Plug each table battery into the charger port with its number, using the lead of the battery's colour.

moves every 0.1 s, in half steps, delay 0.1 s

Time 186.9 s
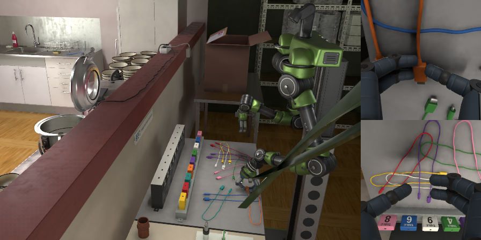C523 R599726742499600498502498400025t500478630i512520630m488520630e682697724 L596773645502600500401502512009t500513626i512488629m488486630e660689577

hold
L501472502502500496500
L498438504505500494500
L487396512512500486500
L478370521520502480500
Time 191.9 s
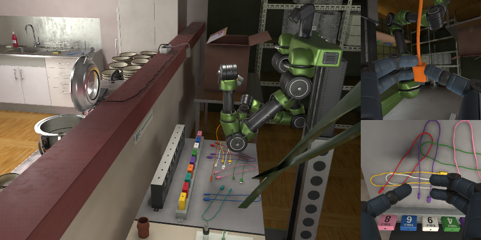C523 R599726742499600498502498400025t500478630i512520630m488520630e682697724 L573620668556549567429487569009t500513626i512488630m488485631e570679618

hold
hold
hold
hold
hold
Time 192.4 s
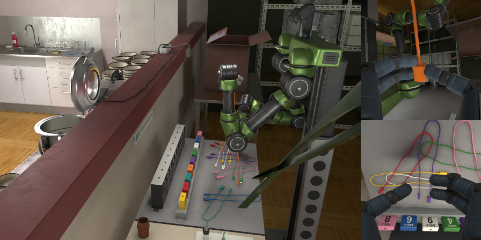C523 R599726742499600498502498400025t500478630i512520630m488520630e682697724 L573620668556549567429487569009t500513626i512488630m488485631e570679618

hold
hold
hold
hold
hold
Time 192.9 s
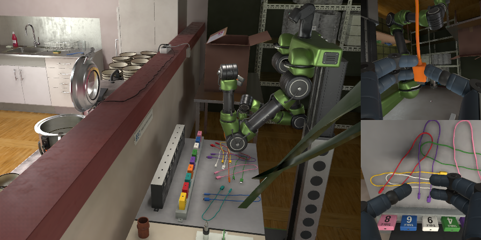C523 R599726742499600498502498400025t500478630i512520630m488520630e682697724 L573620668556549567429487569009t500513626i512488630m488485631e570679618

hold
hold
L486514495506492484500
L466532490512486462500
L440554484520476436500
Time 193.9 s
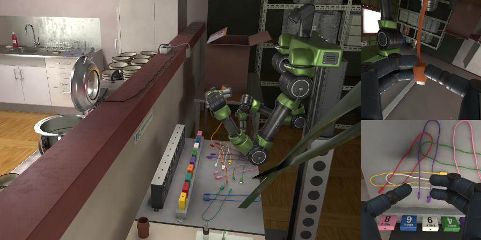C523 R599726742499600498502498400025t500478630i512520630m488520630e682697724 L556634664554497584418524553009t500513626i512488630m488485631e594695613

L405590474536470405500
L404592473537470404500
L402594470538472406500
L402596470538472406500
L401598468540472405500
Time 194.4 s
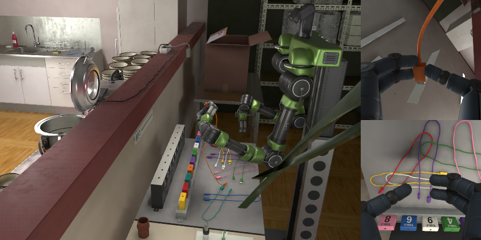C523 R599726742499600498502498400025t500478630i512520630m488520630e682697724 L535651658516449585438561549009t500513626i512488630m488485631e614701613

L401600468541474406500
L399602466544474407500
L401604465545474408500
L401608465548474409500
L403610464549474411500
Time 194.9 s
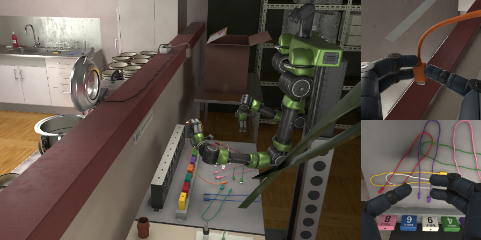C523 R599726742499600498502498400025t500478630i512520630m488520630e682697724 L512672651461433564475574562009t500513626i512488630m488485631e623702615

L402612462549474413500
L404614463550474415500
L406616462551474417500
L409618462552474418500
L417622466553474420500
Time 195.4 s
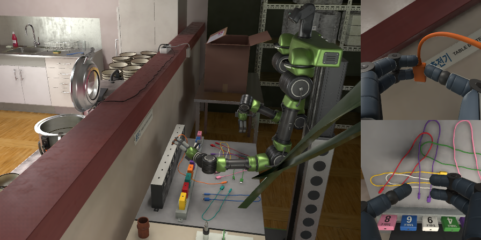C523 R599726742499600498502498400025t500478630i512520630m488520630e682697724 L488699642414458529504551586009t500513626i512488630m488485631e621702615

L425624470554472421500
L442616478551474431500
L459600485544478441500
L480564492529486462500
L493532497
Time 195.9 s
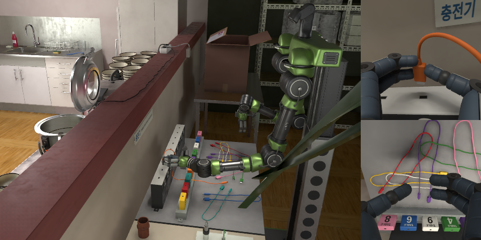C523 R599726742499600498502498400025t500478630i512520630m488520630e682697724 L476721637400494506505519598009t500513626i512488630m488485631e616701616

hold
L502500499
hold
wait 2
L499510498501492502500
L497522500500486503500t500487492i500512494m500515492
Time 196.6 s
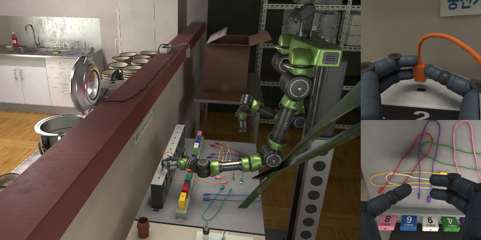C523 R599726742499600498502498400025t500478630i512520630m488520630e682697724 L476724636400499503503515599009t500513626i512488630m488485631e615701616

L496526501
L497520502498492501500
L498514501
L500512500
L502510499
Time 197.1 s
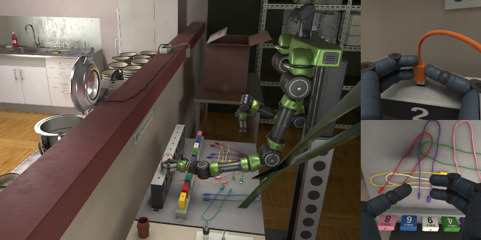C523 R599726743499600498502498400025t500478630i512520630m488520630e682697724 L475728636400499497497515599008t500513626i512488630m488486631e614701616

L502512499
L502516499
L502518499
L502522499
L503524498
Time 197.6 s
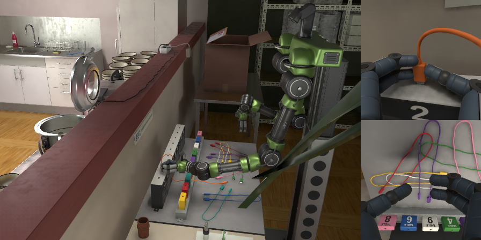C523 R599726743499600498502498400025t500478630i512520630m488520630e682697724 L475729636400498497497515599008t500512626i512488630m488485631e612700617

L503528498
L503530498
L502530499
L502528499
L502514499
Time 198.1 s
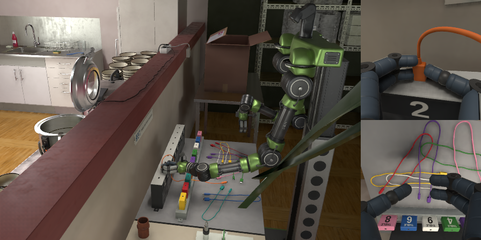C523 R600726743499600498502498400025t500478630i512520630m488520630e682697724 L475730636400498497497516599008t500512626i512488630m488485631e612700617

L502506499
L502504499
L500502500
hold
hold
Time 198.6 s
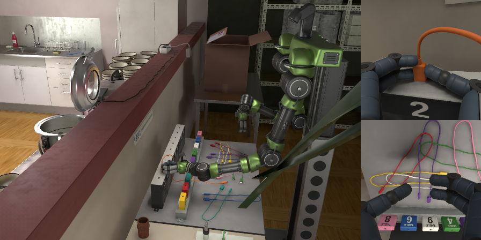C523 R599726743499600498502498400025t500478630i512520630m488520630e682697724 L475730636400499497497515599008t500512626i512488630m488485631e613701617

hold
L502500499t500488493i500510494m500513492
L504498499t500496498i500503497m500506496
L518490502500500490500t500506502i500494500m500497499
L536480499499502481500t500509503i500492501m500494499
L547470483490508475500t500509503i500491501
L549466462479514471500i500495501m500496500
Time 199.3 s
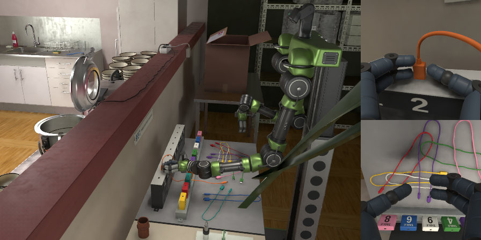C523 R599726742499600498502498400025t500478630i512520630m488520630e682697724 L478729637400505498499516599019t500519628i512483630m488481630e616701616

L546464437465524468500t500502501m500499501
L543466422454530464500
L543468412449536463500
L542468411447538464500
L539470418451538469500
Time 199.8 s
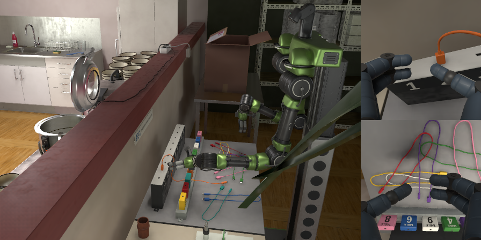C523 R599726742499600498502498400025t500478630i512520630m488520630e682697724 L487722624405528512523539589026t500522630i512479631m488479631e622702614

L535472428457536474500
L525480452472526481500
hold
hold
hold
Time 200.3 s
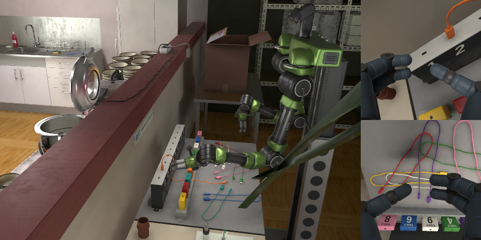C523 R599726742499600498502498400025t500478630i512520630m488520630e682697724 L492719613414546521545553572025t500522630i512479631m488480631e614701611

hold
hold
L503498500
L501498502
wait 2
L526502516504492492500
L554506530507484483500
L588514550512474469500
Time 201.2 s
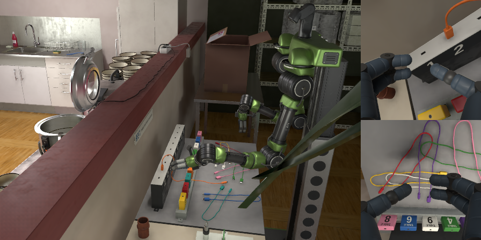C523 R599726742499600498502498400025t500478630i512520630m488520630e682697724 L494719614414548520545551573025t500522630i512479631m488480631e614701611

L610518564515466459500
L622526570516462454500
L624536573517460451500
L620546574517458451500
L614556573517458451500
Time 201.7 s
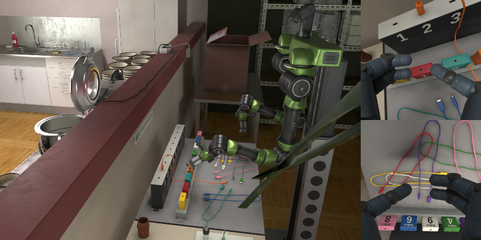C523 R599726743499600498502498400025t500478630i512520630m488520630e682697724 L519726628431572505536528589025t500522630i512479631m488480631e634702616

L609566572517458451500
L604574573516458454500
L600580574515458452500
L595584574513458453500
L593584574513460453500
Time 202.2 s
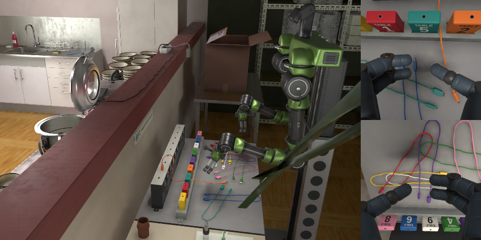C523 R599726743499600498502498400025t500478630i512520630m488520630e682697724 L540741643458591496513510599025t500522630i512479631m488480631e645701613

L592586577515460455500
L589588576513458453500
L585590574512456455500
L570586560510458459500
L552578541505464467500
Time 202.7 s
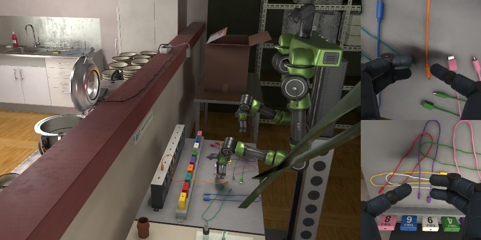C523 R599726743499600498502498400025t500478630i512520630m488520630e682697724 L559760658490599496485502599025t500522630i512479631m488480631e646701610

L529552523504476478500
L514528509
L505508504
hold
hold
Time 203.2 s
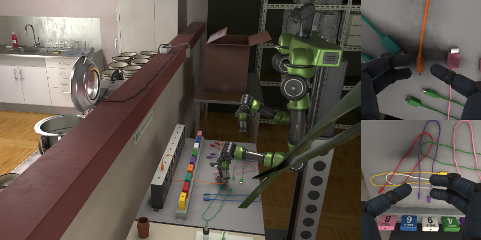C523 R599726743499600498502498400025t500478630i512520630m488520630e682697724 L563767661501600497475503597025t500522630i512479631m488480631e645701610

hold
hold
L499500498
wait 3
L506510498t500497500i500503500m500503500
L509520499t500496498i500503499m500504498
L512528499t500497500i500503500m500503500
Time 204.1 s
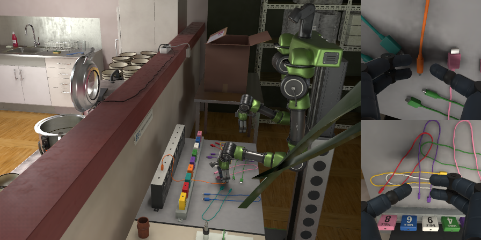C523 R599726743499600498502498400025t500478630i512520630m488520630e682697724 L563768661500600497475503597021t500520629i512481630m488482631e645701610

L507528500t500495497i500504498m500504498
L503522500t500500501i500500501m500500501
L500512503i500500501
L497504507i500499501m500499501
L497500510m500499500
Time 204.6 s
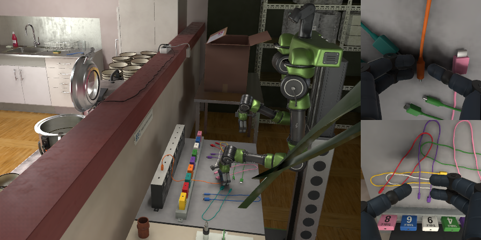C523 R599726743499600498502498400025t500478630i512520630m488520630e682697724 L563772661500600497475503597018t500518629i512483631m488483631e645701610

L499502508
L500504503
L502510499
L502516496
L504516495
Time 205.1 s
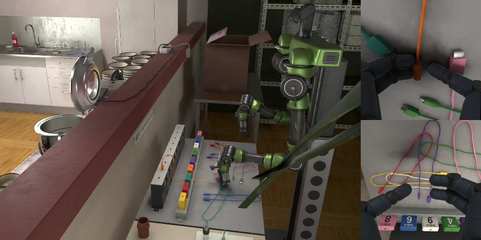C523 R599726743499600498502498400025t500478630i512520630m488520630e682697724 L563773662500600497475503597019t500518629i512483630m488482631e644701610

hold
Lt500496501i500504501m500505500
Li500504501
Li500504500m500505500
Lt500497501i500504500m500505500
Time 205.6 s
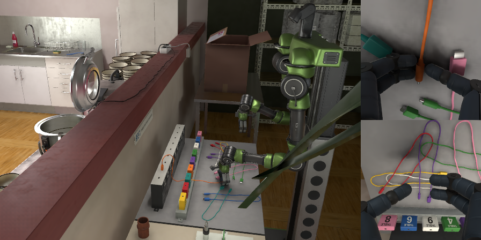C523 R599726743499600498502498400025t500478630i512520630m488520630e682697724 L563773662500600497475503597011t500514628i512487630m488486631e644701610

Lt500497502i500504501m500505500
Lt500502502i500504501m500500499
Lt500500501i500501499m500502499
Lt500493497i500505497m500507497
Lt500488493i500509494m500511494
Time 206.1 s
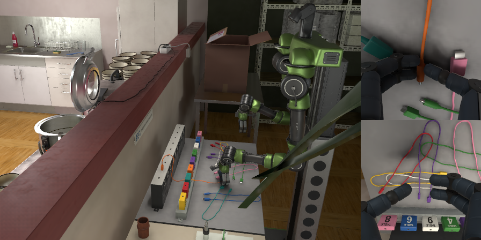C523 R599726743499600498502498400025t500478630i512520630m488520630e682697724 L563773662500600497475502597006t500512628i512490630m488489630e644701610

Lt500487492i500510494m500512493
Lm500512494
hold
Lt500489494m500511495
hold
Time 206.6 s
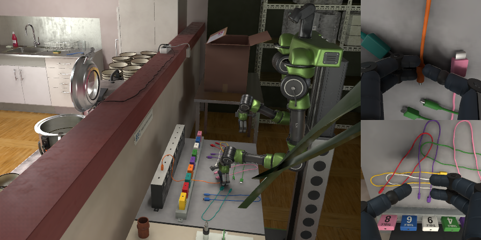C523 R599726743499600498502498400025t500478630i512520630m488520630e682697724 L563774662500600497475503597003t500511626i512491629m488489629e644701610

hold
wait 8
L498476497503502508500
L489440498507506520500
L468400501512510543500
L449376505516514563500m500511494
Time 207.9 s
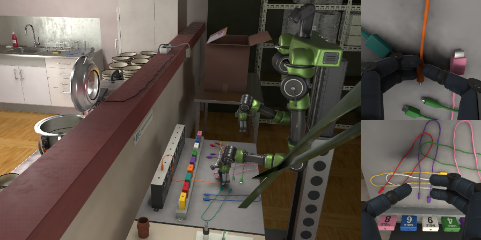C523 R599726743499600498502498400025t500478630i512520630m488520630e682697724 L562769662494600499477499597002t500509626i512491630m488490630e648701608

L435368505517516572500
L423364506517514574500
L417366505514512574500
L415366505512510575500
L417368505511508573500
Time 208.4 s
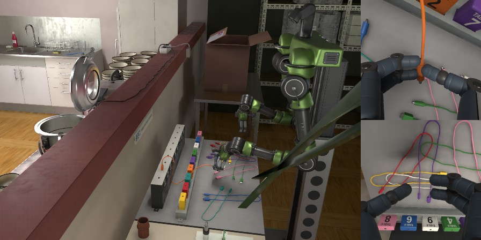C523 R599726742499600498502498400025t500478630i512520630m488520630e682697724 L548744663453587511490482598002t500509626i512491630m488490630e655699605

L420366506511508573500
L425364505510506572500
L427362505509504570500
L430360506507502571500
L431362507505500573500
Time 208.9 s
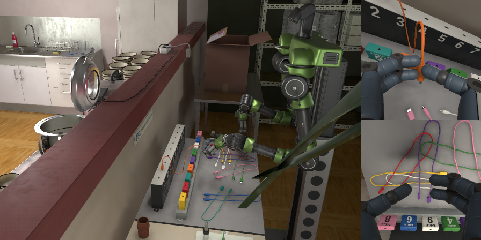C523 R599726742499600498502498400025t500478630i512520630m488520630e682697724 L531716665417553520507474596002t500509626i512491630m488490630e656699606

L430374509503498579500
L428400510498496580500
L439478507490496569500
L455560505485494551500
L477626502481496531500
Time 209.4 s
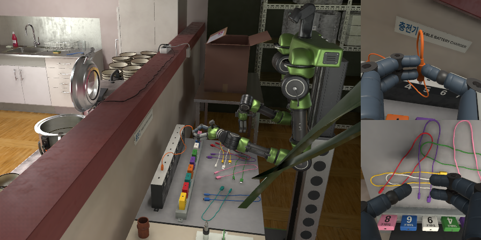C523 R599726743499600498502498400025t500478630i512520630m488520630e682697724 L516693667402504520519480596002t500509626i512491630m488490630e648701610

L493652500480496517500
L506658498481496511500
L513656498481494508500
L513640498483492510500
L510614497483492510500
